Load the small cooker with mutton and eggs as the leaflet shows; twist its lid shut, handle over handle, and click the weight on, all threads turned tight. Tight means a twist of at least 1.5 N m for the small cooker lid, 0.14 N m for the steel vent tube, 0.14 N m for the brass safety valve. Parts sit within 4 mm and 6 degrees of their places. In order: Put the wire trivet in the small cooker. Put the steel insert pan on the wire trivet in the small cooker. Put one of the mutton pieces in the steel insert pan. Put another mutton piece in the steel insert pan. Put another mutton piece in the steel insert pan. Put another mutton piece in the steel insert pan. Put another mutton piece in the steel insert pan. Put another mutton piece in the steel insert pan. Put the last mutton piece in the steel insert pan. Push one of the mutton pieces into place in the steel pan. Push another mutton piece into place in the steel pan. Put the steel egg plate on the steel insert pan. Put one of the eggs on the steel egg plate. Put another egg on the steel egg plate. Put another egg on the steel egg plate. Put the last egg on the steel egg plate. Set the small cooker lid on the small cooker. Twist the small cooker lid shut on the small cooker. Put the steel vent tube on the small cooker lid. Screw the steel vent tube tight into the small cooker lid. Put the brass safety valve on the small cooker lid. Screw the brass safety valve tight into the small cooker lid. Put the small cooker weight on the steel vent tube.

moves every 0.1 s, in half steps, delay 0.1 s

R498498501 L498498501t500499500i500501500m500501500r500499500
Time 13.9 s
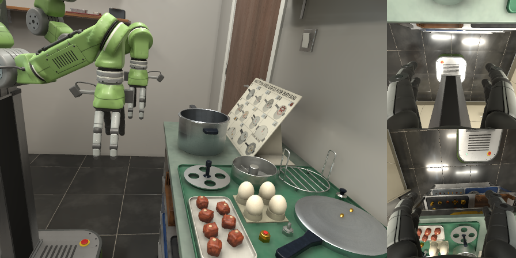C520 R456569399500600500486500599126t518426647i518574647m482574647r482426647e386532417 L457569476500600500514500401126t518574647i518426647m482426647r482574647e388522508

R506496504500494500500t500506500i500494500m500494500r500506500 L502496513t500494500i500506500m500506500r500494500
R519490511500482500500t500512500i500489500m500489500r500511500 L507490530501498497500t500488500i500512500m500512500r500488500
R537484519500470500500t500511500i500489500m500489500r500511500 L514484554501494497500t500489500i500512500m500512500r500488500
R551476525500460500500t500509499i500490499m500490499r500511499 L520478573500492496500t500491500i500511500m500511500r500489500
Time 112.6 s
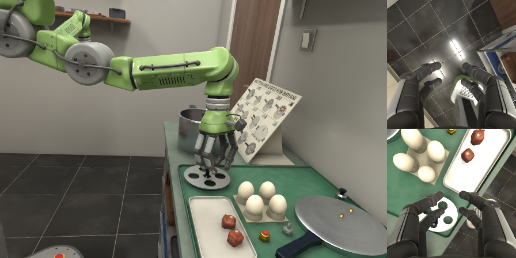C520 R526581396510599490429500430030t518477647i518523647m482523646r482478646e443523405 L373558585508598519591500459040t518528647i518472646m482472646r482528646e354524503

R509520421499444498500
R510520423499444498500
R508518428500448500500
R506516438500454500500
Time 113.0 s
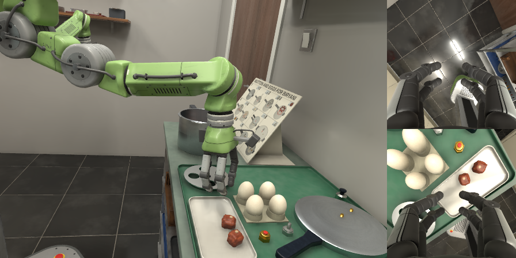C520 R528586381514599495461500408030t518477647i518523647m482523646r482478646e445524401 L373558585508598519591500459040t518528647i518472646m482472646r482528646e354524503

R506512450499464498500
R502510465497474499500
R500504482497486499500
R499500494
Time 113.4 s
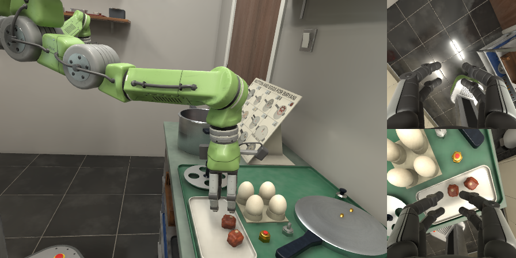C520 R529588372514599498484500401030t518477647i518523647m482523646r482478646e447523398 L373558585508598519591500459040t518528647i518472646m482472646r482528646e354524503

hold
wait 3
R498498501
hold
hold
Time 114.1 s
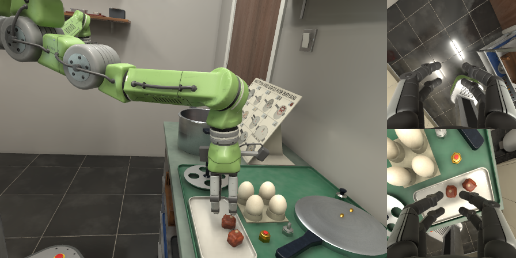C520 R529588372515599497484499401030t518477647i518523647m482523646r482478646e447524398 L373558585508598519591500459040t518528647i518472646m482472646r482528646e354524503

R497500499
hold
R497502499
R497514499502498499500
R497530499
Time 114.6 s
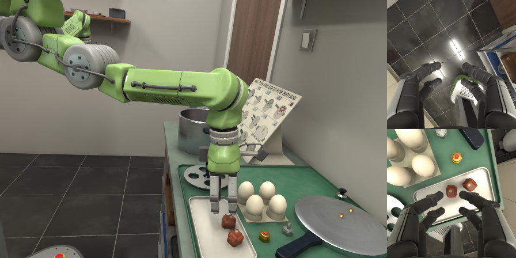C520 R529590372515599498485500401030t518477647i518523647m482523646r482478646e447524398 L373558585508598519591500459040t518528647i518472646m482472646r482528646e354524503

R498536496500498500500
R499534498500498500500
R499524498
R497516499
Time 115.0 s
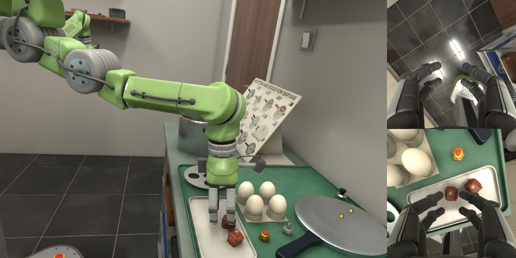C520 R529596372514599498486500401030t518477647i518523647m482523646r482478646e447526398 L373558585508598519591500459040t518528647i518472646m482472646r482528646e354524503

R497510499
R497508499
R497506499
R497504499
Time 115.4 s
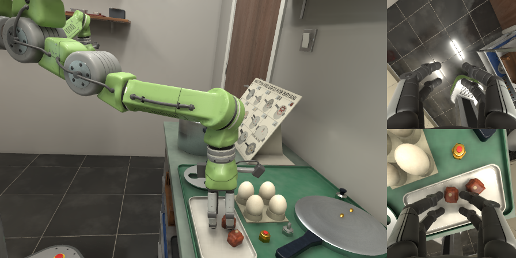C520 R529598372515599498486500401030t518477647i518523647m482523646r482478646e447527398 L373558585508598519591500459040t518528647i518472646m482472646r482528646e354524503

hold
R500500500
R500500500t500503500i500497500m500497500r500502500
Rt500505500i500495500m500495500r500504500
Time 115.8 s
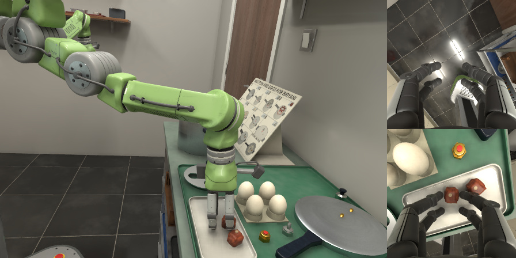C520 R529599372515599498486500401029t518478647i518522647m482522646r482478646e447527398 L373558585508598519591500459040t518528647i518472646m482472646r482528646e354524503

Rt500505500i500495500r500504500
Rt500500499i500500499m500496500r500504500
Rt500502499i500497499m500499500r500501500
hold
Ri500496499
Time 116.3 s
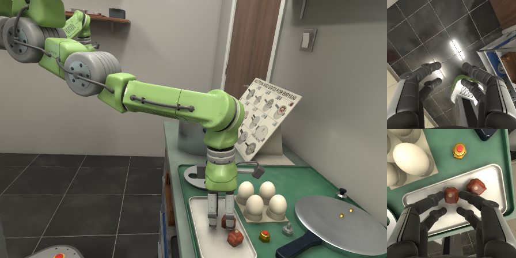C520 R529599372515599498486500401025t518480647i518521647m482518647r482482646e447527398 L373558585508598519591500459040t518528647i518472646m482472646r482528646e354524503

hold
Rt500503499
hold
R497496499
R497494499
R499488498
